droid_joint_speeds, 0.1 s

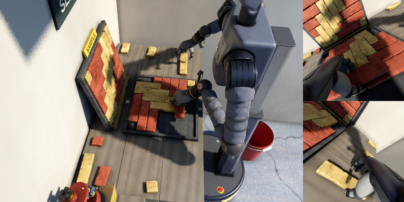R joints -67 49 22 129 25 -32 30, 250 -391 54, -2 0 -100, 100 1 -2, 57, tips 15 11 125, 24 83 125, 6 83 125, -10 40 66, -21 39 59. L joints -9 21 -62 128 -27 -81 67, 260 1 54, -2 -19 -98, -100 -1 2, 44, tips 15 -17 125, 24 -76 126, 6 -76 125, -10 -43 56, -22 -42 51. Torso joints 822. Base. Camera 327 996 1176, 6 -66 -75, -99 -12 2

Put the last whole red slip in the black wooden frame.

[0.03, -0.03, -0.05, -0.02, -0.05, 0.00, 0.00, 0.41, 0.000, 0.000, 0.000, 0.000, 0.000, 0.000, 0.000, 0.000, 0.000, 0.000, 0.000, 0.000, 0.000, 0.000, 0.000, -0.16, -0.38, -0.58, -0.31, -0.64, -0.17, 0.29, 0.70, 0.000, 0.000, 0.000, 0.000, 0.000, 0.000, 0.000, 0.000, 0.000, 0.000, 0.000, 0.000, 0.000, 0.000, 0.000, 0.014, 0.000, 0.000, 0.00]
